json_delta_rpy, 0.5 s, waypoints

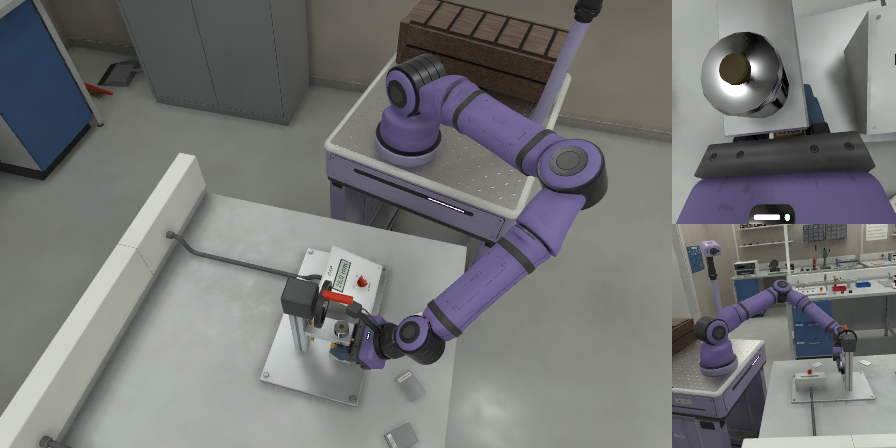R 841 41 73, 18 -78 -60, -97 -22 0, 39. Camera 1185 212 1002, -53 -29 -80, -47 88 0

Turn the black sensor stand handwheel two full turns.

{"arm": {"position": {"x": -1.2, "y": 5.8, "z": -0.2}, "rotation": {"roll": 0.3, "pitch": -0.1, "yaw": 0.0}, "grip": 0.58}}
